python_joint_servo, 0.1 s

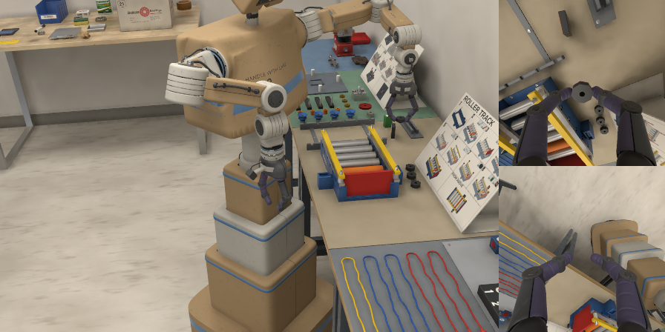R joints 118 48 -123 119 -70 10 -12, 342 -327 185, 0 0 -100, -98 18 0, 27, tips 0 -22 146, 0 21 147. L joints 108 66 -121 109 -73 1 -28, 331 437 134, 1 0 -100, 93 36 1, 26, tips 0 22 145, 0 -21 146. Torso joints 574. Base. Camera 1089 -1250 995, -58 64 -50, 76 64 -5
right.servo_j([2.057, 0.835, -2.154, 2.074, -1.228, 0.170, -0.211])
right.gripper.move(0.027)
right.move_thumb(0.000, -0.022, 0.146)
right.move_index(0.000, 0.021, 0.147)
left.servo_j([1.890, 1.156, -2.118, 1.901, -1.273, 0.024, -0.483])
left.gripper.move(0.026)
left.move_thumb(0.000, 0.022, 0.145)
left.move_index(0.000, -0.021, 0.146)
torso.move(0.574)
base.move(0.000, 0.000, 0.000)

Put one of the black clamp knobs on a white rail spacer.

right.servo_j([2.057, 0.834, -2.154, 2.072, -1.228, 0.170, -0.212])
left.servo_j([1.905, 1.246, -2.098, 2.153, -1.330, -0.032, -0.323])
left.gripper.move(0.011)
left.move_thumb(0.000, 0.003, 0.138)
left.move_index(0.000, 0.007, 0.134)
